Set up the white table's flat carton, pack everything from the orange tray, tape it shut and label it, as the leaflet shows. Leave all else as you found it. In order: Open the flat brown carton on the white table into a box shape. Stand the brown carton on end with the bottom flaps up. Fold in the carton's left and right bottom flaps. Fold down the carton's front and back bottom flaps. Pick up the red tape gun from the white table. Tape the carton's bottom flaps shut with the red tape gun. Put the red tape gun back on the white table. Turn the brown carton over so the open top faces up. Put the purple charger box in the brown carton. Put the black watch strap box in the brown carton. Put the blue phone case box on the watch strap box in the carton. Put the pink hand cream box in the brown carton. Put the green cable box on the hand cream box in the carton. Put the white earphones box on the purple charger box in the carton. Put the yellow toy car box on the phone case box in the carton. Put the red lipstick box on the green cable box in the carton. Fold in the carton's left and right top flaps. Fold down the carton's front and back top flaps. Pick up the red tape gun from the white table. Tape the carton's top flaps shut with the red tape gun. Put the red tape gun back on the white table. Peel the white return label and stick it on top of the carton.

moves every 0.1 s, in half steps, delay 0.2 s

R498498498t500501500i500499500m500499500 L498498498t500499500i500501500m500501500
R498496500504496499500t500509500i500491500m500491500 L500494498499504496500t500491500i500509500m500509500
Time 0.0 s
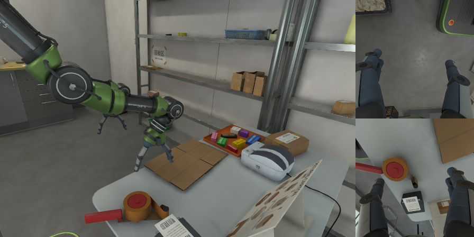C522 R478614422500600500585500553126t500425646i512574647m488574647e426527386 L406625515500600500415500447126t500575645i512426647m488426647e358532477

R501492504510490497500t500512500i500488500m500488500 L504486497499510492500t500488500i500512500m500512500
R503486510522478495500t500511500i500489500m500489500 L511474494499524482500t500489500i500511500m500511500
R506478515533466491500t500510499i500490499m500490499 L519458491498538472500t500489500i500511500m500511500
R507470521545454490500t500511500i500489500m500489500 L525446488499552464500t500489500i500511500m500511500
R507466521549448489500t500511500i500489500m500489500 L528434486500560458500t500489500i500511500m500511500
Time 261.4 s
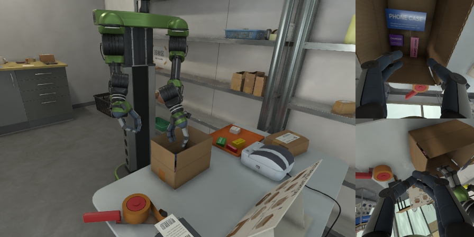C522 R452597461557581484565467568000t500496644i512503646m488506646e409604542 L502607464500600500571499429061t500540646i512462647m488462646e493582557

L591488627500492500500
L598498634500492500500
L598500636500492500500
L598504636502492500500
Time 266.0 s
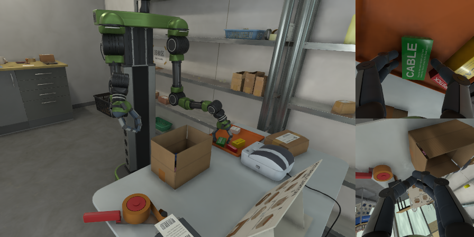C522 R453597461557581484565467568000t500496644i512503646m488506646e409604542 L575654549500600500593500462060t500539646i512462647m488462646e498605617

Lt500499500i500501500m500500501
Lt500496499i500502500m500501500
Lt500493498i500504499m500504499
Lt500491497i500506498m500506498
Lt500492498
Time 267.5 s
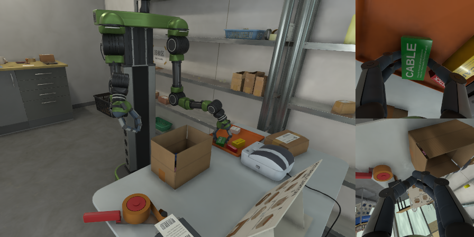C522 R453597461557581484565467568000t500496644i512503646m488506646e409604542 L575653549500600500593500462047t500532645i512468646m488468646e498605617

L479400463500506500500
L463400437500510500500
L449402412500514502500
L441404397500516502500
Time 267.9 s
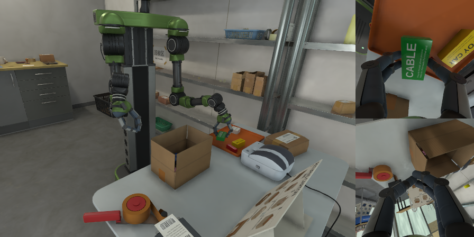C522 R453597461557581484565467568000t500496644i512503646m488506646e409604542 L573639545501600500592499461047t500532645i512468646m488468646e500605613

L440402391500518502500
L440400389500518500500
L442398389500518500500
L440402389500516500500
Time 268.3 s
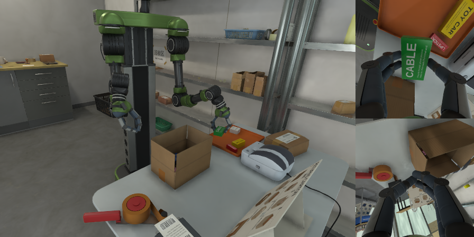C522 R453597461557581484565467568000t500496644i512503646m488506646e409604542 L564624530500600500588500453047t500532645i512468646m488468646e506603602

L436406390500516500500
L430412389500516502500
L424420388498516502500
L415432387498516502500
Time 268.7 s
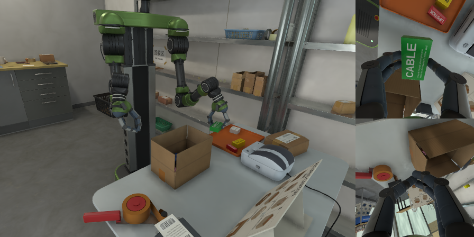C522 R453597461557581484565467568000t500496644i512503646m488506646e409604542 L556610514501600501584500446047t500532645i512468646m488468646e509599590

L407444388498516500500
L398462393500514500500
L391478398500512500500
L383498403498510500500
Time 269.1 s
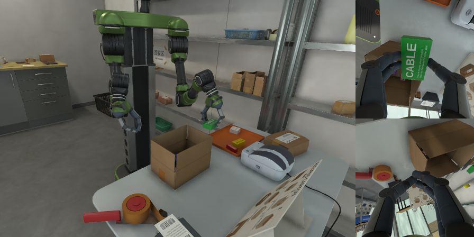C522 R453597461557581484565467568000t500496644i512503646m488506646e409604542 L544599496500600500579500439047t500532645i512468646m488468646e509593574

L378510406498510500500
L374520409498510500500
L372522409498510500500
L375524413498510500500
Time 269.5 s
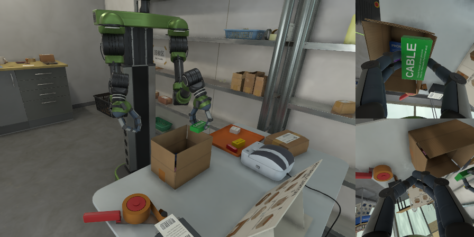C522 R453597461557581484565467568000t500496644i512503646m488506646e409604542 L523598478500600501575500434047t500532645i512468646m488468646e500586562

L381522418498508500500
L406518435498506500500
L431512453498504500500
L460506475
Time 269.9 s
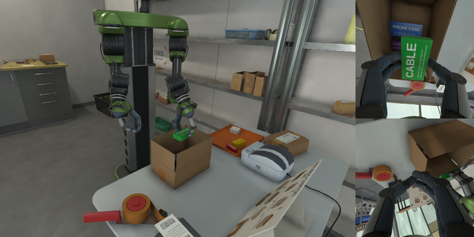C522 R452597461557581484565467568000t500496644i512503646m488506646e409604542 L504602464500600501571500430047t500532645i512468646m488468646e492580554

hold
hold
hold
hold
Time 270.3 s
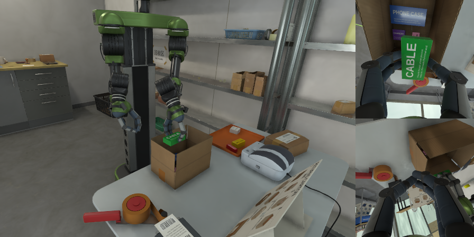C522 R452597461557581484565467568000t500496644i512503646m488506646e409604542 L497603459500600500571500429047t500532645i512468646m488468646e490578553

hold
hold
L503498504
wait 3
L500508502
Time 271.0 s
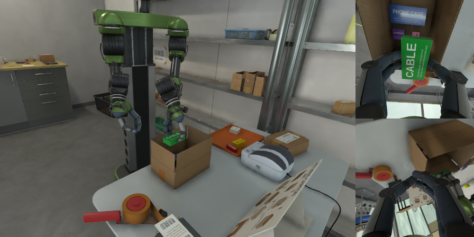C522 R452597461557581484565467568000t500496644i512503646m488506646e409604542 L497603459500600500571500429047t500532645i512468646m488468646e490578553

L500524502
L501552504
L501578504
L501600504
L501612504
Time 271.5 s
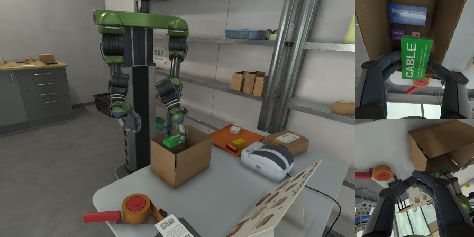C522 R452597461557581484565467568000t500496644i512503646m488506646e409604542 L497608459500600500571500429047t500532645i512468646m488468646e490579554

L500618502
Rt500501500 L501620504
L501616504
Ri500499499 L501606504
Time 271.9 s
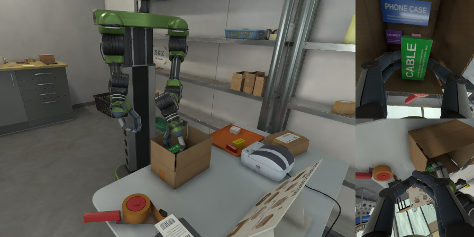C522 R452597461557581484565467568000t500496644i512503646m488506646e409604542 L497625459500600500571500429047t500532645i512468646m488468646e491582557

Rt500501499 L500584502
L500560502
L500536502
L500522502
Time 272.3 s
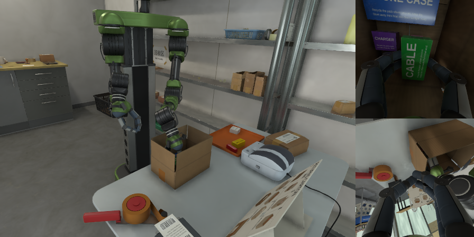C522 R452597461557581484565467568000t500496644i512504646m488506646e409604542 L497642459500600500571500429047t500532645i512468646m488468646e491583558

hold
Lt500494499i500506499m500506498
L500500502t500498500i500502500m500502500
Lt500501500i500499500m500499500
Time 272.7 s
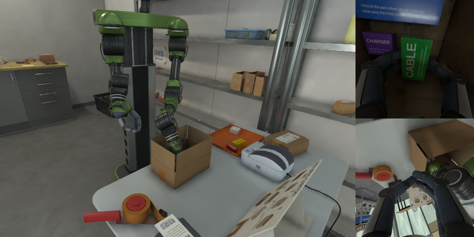C522 R452597461557581484565467568000t500496644i512504646m488506646e409604542 L497646459500600500571500429047t500532645i512468646m488468646e491582558

Lt500502500i500498500m500498500
Lt500503500i500497500m500497500
Rt500501500 Lt500504500i500496500m500496500
Lt500505500i500496500m500496500
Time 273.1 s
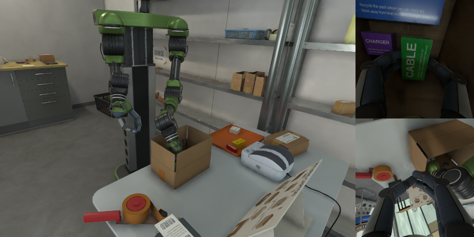C522 R452597461557581484565467568000t500496644i512504646m488506646e409604542 L497646459500600500571500429052t500535645i512466647m488466646e491582558

hold
Ri500498500
hold
hold
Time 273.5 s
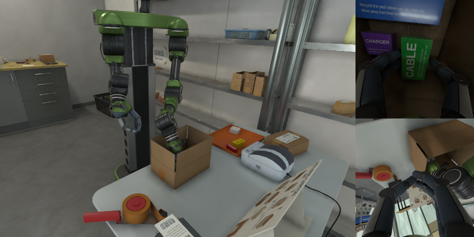C522 R452597461557581484565467568000t500496644i512504647m488506646e409604542 L497646459500600500571500429061t500540645i512462647m488462646e491582558

Ri500498499
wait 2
L501482504
L501460504
L500422502
L500390502
L500362502
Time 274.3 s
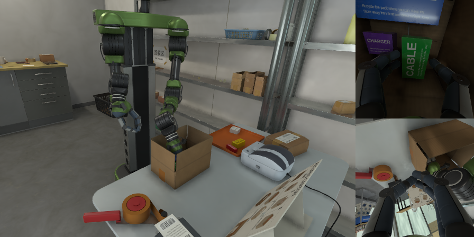C522 R452597461557581484565467568000t500496644i512504646m488506646e409604542 L497643459500600500571500429061t500540645i512462647m488462646e491583558

L501348504t500504500i500496500m500496500
L503344508t500507500i500492500m500492500
L513352518502494500500
L537384545502484500500
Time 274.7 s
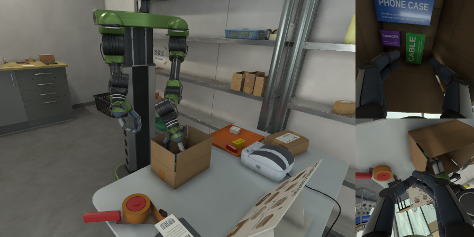C522 R452597461557581484565467568000t500496644i512504646m488506646e409604542 L497622459500600499571499429064t500541645i512460647m488460646e491581557

L563420576502472500500
L585452603500464502500
L597472618500458502500
L602484625500456500500
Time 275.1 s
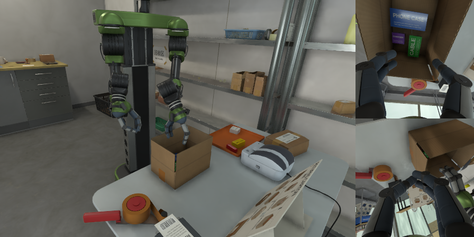C522 R452597461557581484565467568000t500496644i512504646m488506646e409604542 L501605464501600500575499434075t500546645i512454647m488454646e492581556

L605492627502454500500
L603500627502454500500
L605506627502454500500
Ri500498499 L605512627502454500500
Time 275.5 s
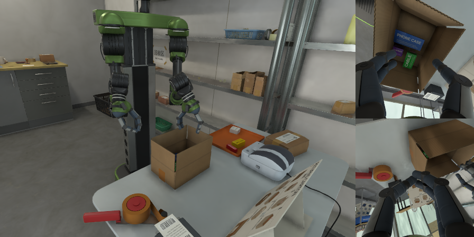C522 R453597461557581484565467568000t500496644i512504646m488506646e409604542 L519602485500600499589500455075t500546645i512454647m488454646e499590569

L605516627502454500500
L605518629502454500500
L605522627502454500500
L603524627502454498500
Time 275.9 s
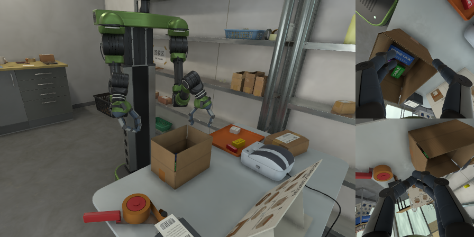C522 R453597461557581484565467568000t500496644i512503646m488506646e409604542 L535603504499600499598500479075t500546645i512454647m488454646e504596580

L602526625502454498500
L602530625502454498500
L600532623502456500500
L600536623502456500500
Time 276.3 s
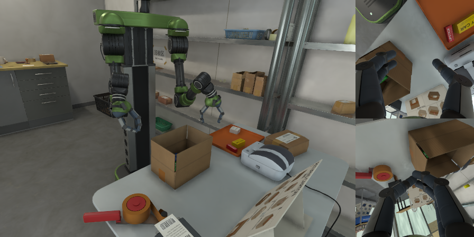C522 R453597461557581484565467568000t500496644i512503646m488506646e409604542 L552607523500600500600500504075t500546645i512454647m488454646e508600591

L600538623500456500500
L600540621500456498500
L598542621500456498500
L598546620502456498500
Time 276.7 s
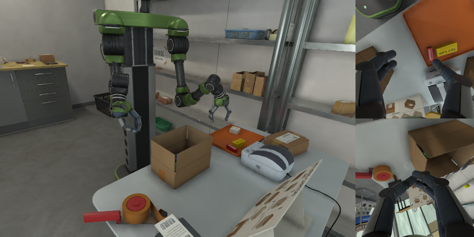C522 R453597461557581484565467568000t500496644i512503646m488506646e409604542 L568613543499600500596501528075t500546645i512454647m488454646e510602599

L598548620502456500500
L597552618502456500500
L595558618502456500500
L593564616502458498500
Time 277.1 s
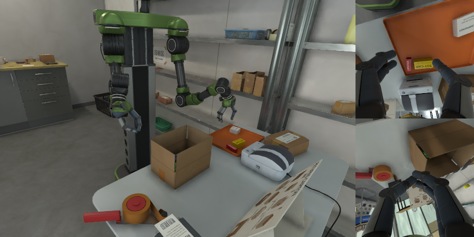C522 R453597461557581484565467568000t500496644i512503646m488506646e409604542 L584620561499600500587501550075t500546645i512454647m488454646e512603605

L593568612502460498500
L590568608500460498500
L583566601500464498500
L568554583500470498500
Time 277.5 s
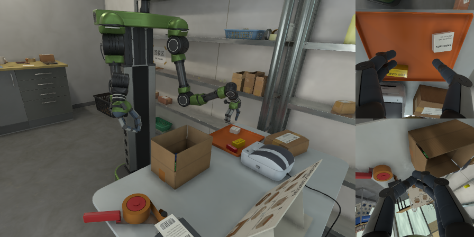C522 R453597461557581484565467568000t500496644i512503646m488506646e409604542 L599630579499600500573501568075t500546645i512454647m488454646e516602608

L549540562502478498500
L529522534
hold
L503502506
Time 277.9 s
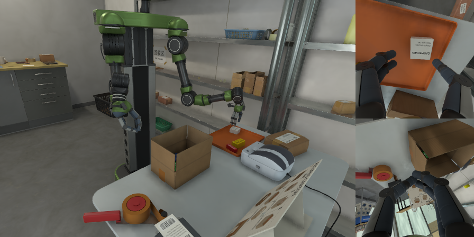C522 R453597461557581484565467568000t500496644i512503646m488506646e409604542 L609638591499600500562501579075t500546645i512454647m488454646e520601609

hold
hold
hold
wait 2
L496498499
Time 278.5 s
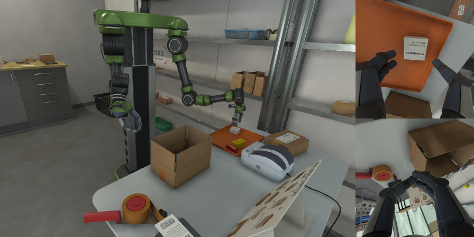C522 R453597461557581484565467568000t500496644i512503646m488506646e409604542 L611640593500600500560500580075t500546645i512454647m488454646e521601609

hold
hold
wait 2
L492514503
L489528506500498500500
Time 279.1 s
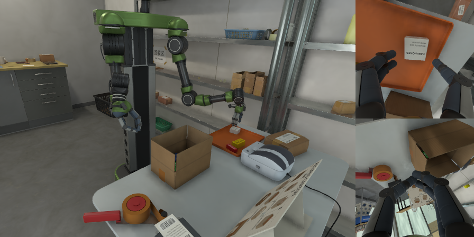C522 R453597461557581484565467568000t500496644i512503646m488506646e409604542 L610640593500600500560500580075t500546645i512454647m488454646e521601609

L489538508
L491540505
L495538505
L496538503
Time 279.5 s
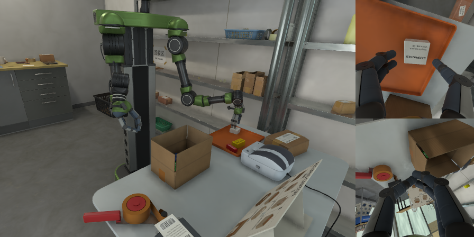C522 R453597461557581484565467568000t500496644i512503646m488506646e409604542 L609644593500600500559500580075t500546645i512454647m488454646e519602610

L498536502
L498534500
L498528500
L498520500
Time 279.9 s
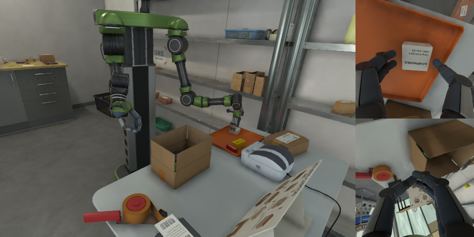C522 R453597461557581484565467568000t500496644i512503646m488506646e409604542 L609651594500600500559500581075t500546645i512454647m488454646e518602610

L498512500
hold
hold
Lt500495500i500504500m500504500
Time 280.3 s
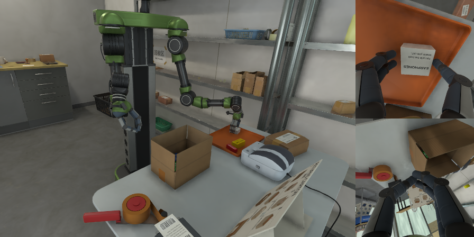C522 R453597461557581484565467568000t500496644i512503646m488506646e409604542 L609654594500600500559500581075t500546645i512454647m488454646e518602610

Lt500487500i500512500m500512500
Li500512500m500512500
Lt500496500i500512500m500512500
L500498502t500499500i500500499m500501500
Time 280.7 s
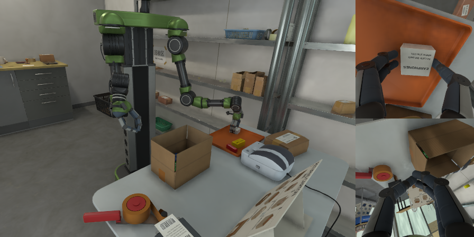C522 R453597461557581484565467568000t500496644i512503646m488506646e409604542 L609654594500600500559500581061t500539645i512461647m488461646e518602610

Lt500495500i500501500m500501500
Lt500490498i500502499m500502499
Lt500490498i500505499m500504499
Lt500490498i500508499m500508499
